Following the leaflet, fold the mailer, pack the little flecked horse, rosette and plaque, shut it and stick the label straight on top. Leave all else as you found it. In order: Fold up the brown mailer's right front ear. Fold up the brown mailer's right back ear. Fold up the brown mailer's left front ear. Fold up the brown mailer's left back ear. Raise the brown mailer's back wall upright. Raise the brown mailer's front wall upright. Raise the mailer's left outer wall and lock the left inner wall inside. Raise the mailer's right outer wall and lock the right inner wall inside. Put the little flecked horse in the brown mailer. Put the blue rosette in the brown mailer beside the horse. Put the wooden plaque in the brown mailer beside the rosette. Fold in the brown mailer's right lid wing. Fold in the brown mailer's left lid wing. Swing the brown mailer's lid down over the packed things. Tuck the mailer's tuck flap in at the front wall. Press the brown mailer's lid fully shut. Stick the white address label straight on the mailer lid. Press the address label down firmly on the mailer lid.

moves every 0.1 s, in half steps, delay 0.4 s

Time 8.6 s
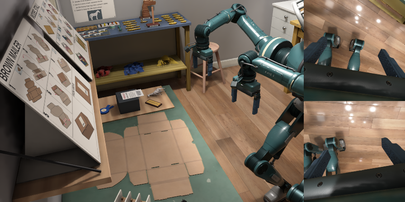C532 R551680608500600500449500586110e604622661 L583681519500600501450499587110e633638464

hold
E510501
E535502
E568504
E595505
E605506
E596506
E568504
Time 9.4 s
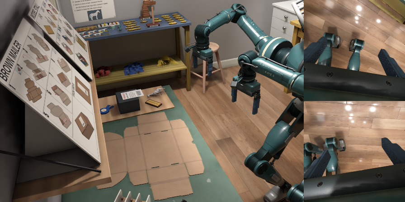C532 R551680608500600500449500586110e604622661 L583681519500600501450499587110e633638464

hold
hold
hold
hold
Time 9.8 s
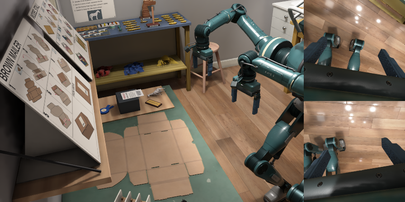C532 R551680608500600500450500586110e604622661 L583681519500600501450499587110e633638464

hold
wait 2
R500496500 L500496500
R500484500e500484500 L500484500e500484500
R500470500e500468500 L500470500e500468500
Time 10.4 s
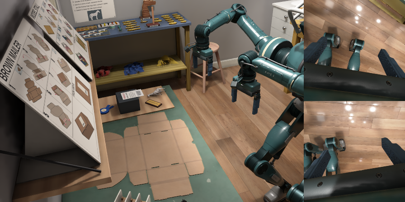C532 R551680608500600500450500586110e604622661 L583681519500600501450499587110e633638464

R500458500e500460500 L500458500e500460500
R500450500e501458498 L500450500e499456502
R500450500e503456499 L500450500e499456502
R500458500e500458500 L500458500e500458500
R500460500e500460500 L500460500e500458500
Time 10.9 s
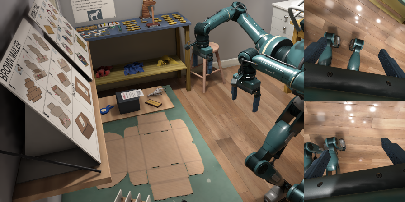C532 R551675608500600500450500586110e604616661 L583676519500600501450499587110e633632464

R500462500e500460500 L500462500e500460500
R500460500e500460500 L500460500e500462500
R500462500e500460500 L500462500e500462500
R500462500e500462500 L500462500e500462500
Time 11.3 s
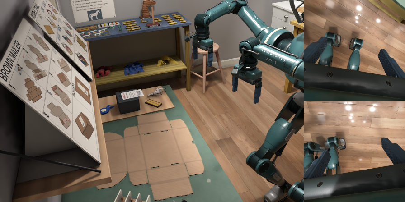C532 R551664608500600500450500586110e604606661 L583666519500600501450499587110e633622464

R500464500e500462500 L500464500e500462500
R500470500e497464501 L500470500e501464498
R500484500e497474503 L500482500e499474497
R500496500
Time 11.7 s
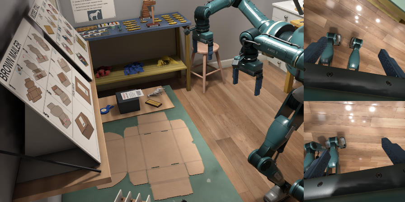C532 R551656608500600500450500586110e604600660 L583658519500600501450499587110e633616464

hold
hold
L500498500
hold
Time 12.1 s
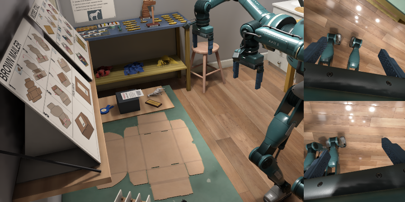C532 R551650608500600500449500586110e604592661 L583651519500600501450499587110e633609464

B502499499
B509494497
B518488495
B528482492
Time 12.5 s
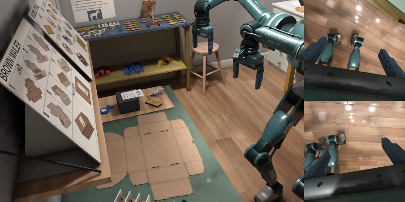C532 R551650608500600500449500586110e604592661 L583651519500600501450499587110e633609463

B536477489
B542472487
B547469486
B551466485
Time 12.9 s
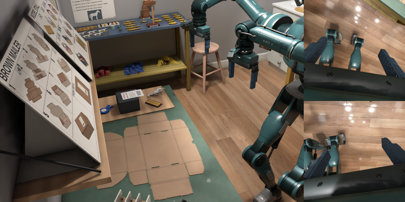C532 R545650610500600500450500587110e600592662 L576651520500600501451499587110e628609464

B553465484
B552465484
B551466485
B548469486
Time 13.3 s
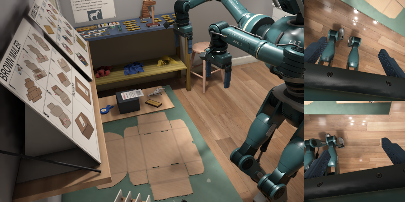C532 R524650617500600500454500589110e583592666 L551651526500600501455499589110e603609467

B543472487
B536476489
B529481491
B520487494
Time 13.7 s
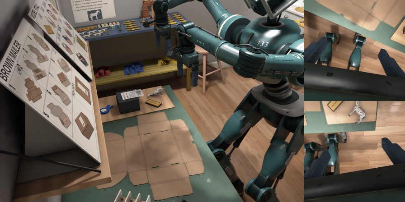C532 R499650626500600500458500591110e560592673 L522651534500600501459499591110e570609473

B511493497
hold
hold
hold
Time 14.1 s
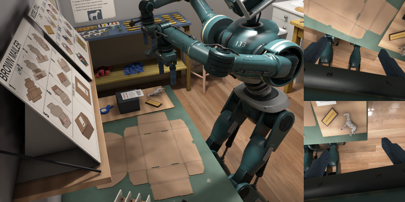C532 R483650633501600500461500592110e544592678 L503652540501600501462500593110e547609478

hold
hold
hold
R502504502498500500500
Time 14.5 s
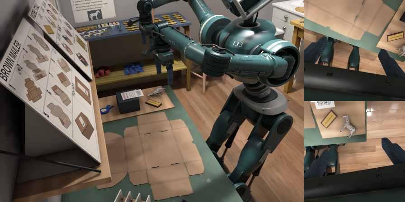C532 R482650633500600500462500592110e541592679 L501651541500600501462499593110e543609479

R501510504496502499500
R503516507494502497500
R505524507492504497500e501532518
R505534507490504496500e502546525
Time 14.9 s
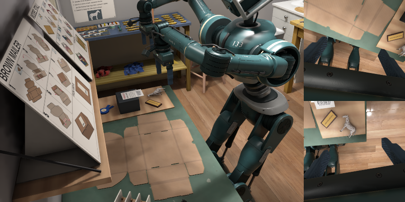C532 R482650633500600500462500592110e541592679 L501651541500600501462499593110e543609479

R508542503487502496500e502556527
R509548495485500493500e498562526
R511556484485498493500e490568521
R511562469483496493500e485576516
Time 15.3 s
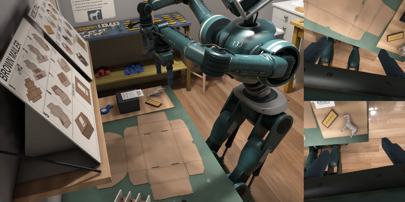C532 R482655635502600494464506593110e542597682 L501651541500600501462499593110e543609479

R512562455481494491500e478586510
R512562439481488491500e465590500
R515562421483482493500
R520556406485478493500e449586477
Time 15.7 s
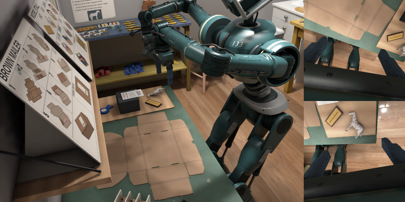C532 R485668632508598481464521591110e540615688 L501651541500600501462499593110e543609479

R522546394485472495500e441580464
R526536383486466500500e433568450
R533528378489464502500e428558437
R539520377495460505500e423542426
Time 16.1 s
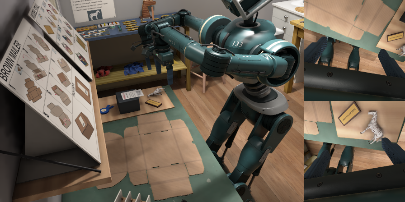C532 R488682615517594470455535582110e531635685 L501651541500600501462499593110e543608479

R542512381497458508500e423524418
R547506388500456512500e426508412
R549502403503456517500e433496407
R549500415505456519500e441484407
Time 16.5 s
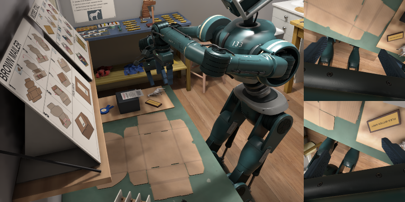C532 R494688592524592468437540566110e519646676 L501651541500600501462499593110e543609479

R547500427508458522500e447472406
R540500442510462524500e456462411
R534500453508462522500e467458419
R529498460507462519500e476454425
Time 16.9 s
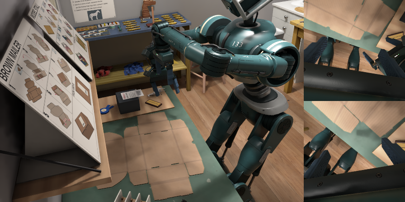C532 R504689568524595478414531541110e502649656 L501651541500600501462499593110e543609479

R524496466508464515500e481446432
R517496472506468513500e487448443
R512496480506474511500e494460454
R509496485505480509500e498464461
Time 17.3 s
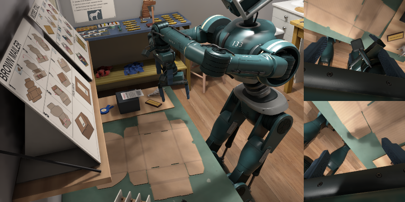C532 R513689556512599491402513513110e492641636 L501651541500600501462499593110e543608479

R506500491505484507500e498472475
R503500494503488505500e501480480
R501498496
hold
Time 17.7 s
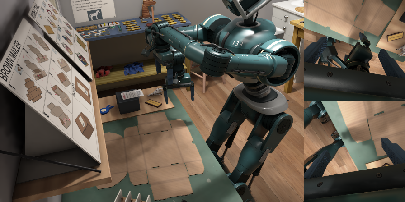C532 R517688550502600498401502490110e490628621 L501651541500600501462499593110e543608479

R500498500500500500500
hold
hold
R502502500500500500460 L495516473500522500472
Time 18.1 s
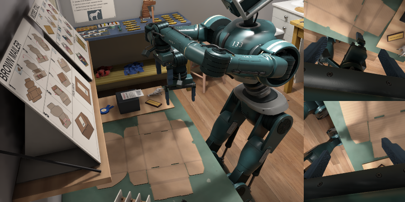C532 R517688549500600500401500484110e490626618 L501651541500600501462499593110e543609479

R502502500500500500460 L489532445500544500500
R500502498500498498460 L489536433500552500500
R500500500500500500460 L489534435500552500500
R500500500500500500460 L488534437498552500500
R500500500500500500460 L488536437498552500500
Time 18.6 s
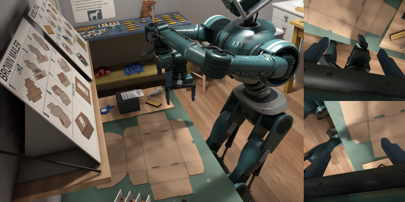C532 R518688549500600500401500484104e490626618 L500654537500600501473499596100e544610478

R500500500500500500460 L489536435500552500500
R500500500500500500460 L486534437500552500500e522518467
R500500500500500500460 L486534437498552500500
R500500500500500500460 L488536437498550500500
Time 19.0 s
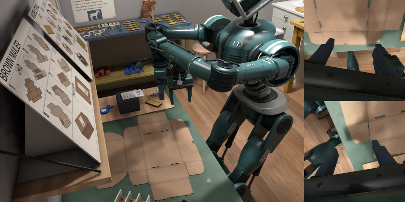C532 R518689549500600500401500484068e490626618 L497662522500600501513499599082e547617468

R500500500500500500464 L488536437500550500500
L489534435500552500500
L489534435500552500500
L488536437498552500500
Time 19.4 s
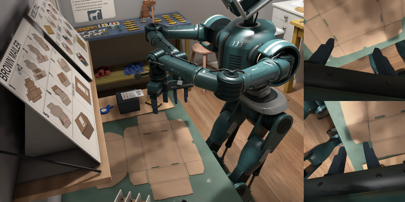C532 R518689549500600500401500484032e490626618 L494670508500600500551500586082e552622461

L486536437498552500500
L488534437500552500500
L489534435500552500500e514510488
L490532441500550500500
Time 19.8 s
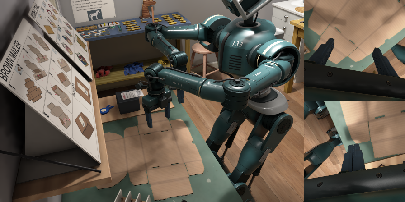C532 R518688549500600500401500484000e490626618 L491678492500600500583500556082e557628455

L494520464500530500500
hold
L498498500
hold
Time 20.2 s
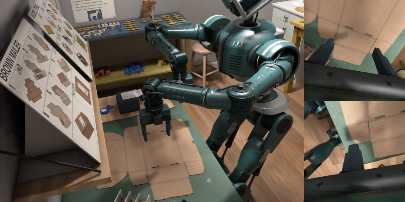C532 R518688549500600500401500484000e490626618 L489685480500600500597500525082e559631453

R503504494 L499504506
R517520462 L497526528
R530538428 L497552552
R537546413 L497564562500502500500
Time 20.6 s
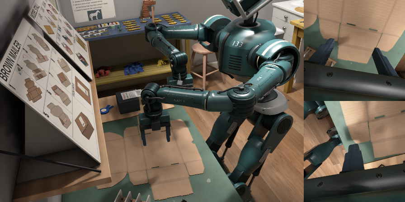C532 R518688549500600500401500484000e490626618 L488687477500600500599500516082e560632452

R537546411 L496564562
R539546411 L497570554
R537548413e532528410 L497578540e484534524
R535552415e539528413 L498584522e491534519
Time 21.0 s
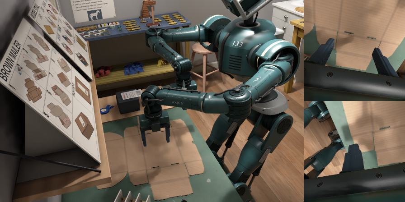C532 R522694538500600500401501484000e490628608 L488695485500600500599500516082e558635454

R532558418 L499582508e495536515
R526572433 L500562500
R514580452 L500538500
R505560472 L500524500
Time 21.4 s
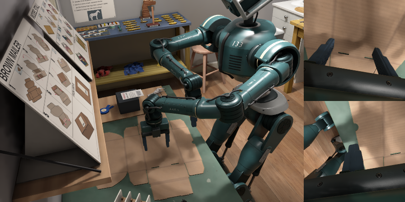C532 R531705519501600501401501484000e496635587 L487711495500600500599500516082e553642460

R501532492 L502524500
R498520500 L502526500
R496516499
R496516499500500500500
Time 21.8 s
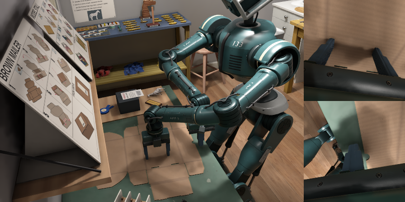C532 R536721505501600501401501484000e506647571 L487722496500600501599500516082e552649463

hold
hold
R474512496 L504530501
R456506495 L506536501
R458502495
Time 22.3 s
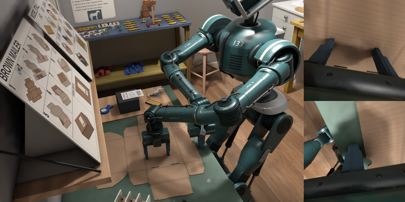C532 R536722505500600500401500484000e507648571 L487722496500600500599500516082e552649463

R482496499499500504500 L508536501498500500500
R482488497497502516500
R480478497495502528500
R476474496493500539500e505450481
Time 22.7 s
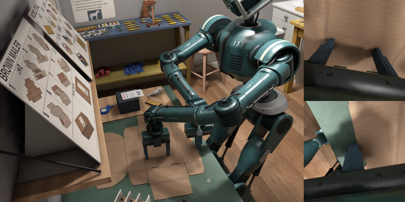C532 R533722505502600500401502483000e506648572 L487722496500600501599500516082e552649463

R472470495492500547500
R463468494491502551500
R454466494491502551500e516474478
R444470495493502543500e508492491
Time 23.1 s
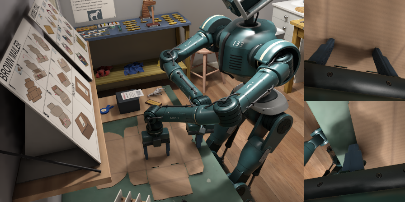C532 R532719505489599498402489484000e506645571 L487722496500600500599500516082e552649463

R437478503497502532500e495492505
R431488535
R436494564
R450496569
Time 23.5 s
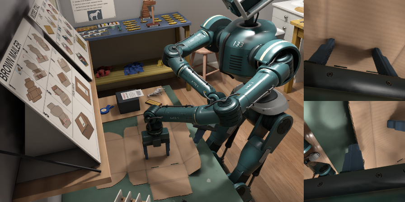C532 R527711504453588492413452486000e510637564 L487722496500600500599500516081e552649463

R463500561502500498500
R471500554
R473502554503502496500e472484546
R474502554503502494500
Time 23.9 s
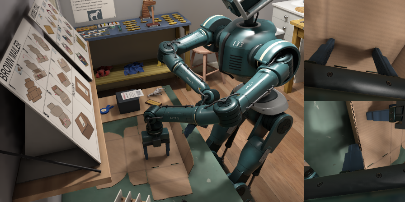C532 R516710514448585491416447486000e503634574 L487722496500600500599500516081e552649463

R476500555503502494500
R478500555503502494500
R480502557501502494500
R480504568496498489500
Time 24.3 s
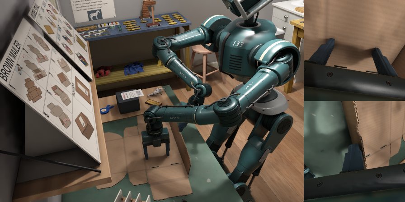C532 R512710523450586491415449485000e498632581 L487722496500600500599500516081e552649463

R480504580491496482500
R481506586487494480500e481488637
R481506576485492479500e495490635
R470506533487496480500e502492598
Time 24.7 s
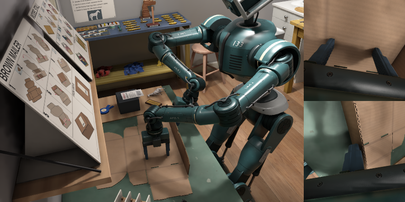C532 R510710535455589490412454485000e493630593 L487722496500600500599500516081e552649463

R462504487489498480500
R468502460489498480500
R484502451490498478500
R495502446490496478500
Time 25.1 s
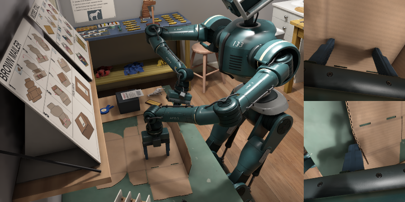C532 R506711551472593477406469485000e490628624 L487722496500600500599500516081e552649463

R501500443489496480500
R511500445
R521502449499500496500
R533510459e498506453
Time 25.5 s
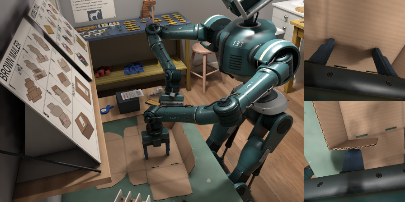C532 R502711541488595469403483484000e490629624 L487722496500600500599500516081e552649463

R539516472
R527510484
R507504495498500500500
hold
